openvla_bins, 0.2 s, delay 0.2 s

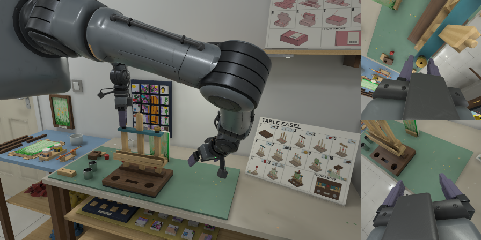R 86 149 900, -29 45 85, 92 -11 37, 94. L -261 11 1106, 0 96 29, 11 29 -95, 38. Base. Camera 605, 0 -96 -29

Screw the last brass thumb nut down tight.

128 128 128 128 128 128 254 128 128 128 128 131 129 55 128 128 128
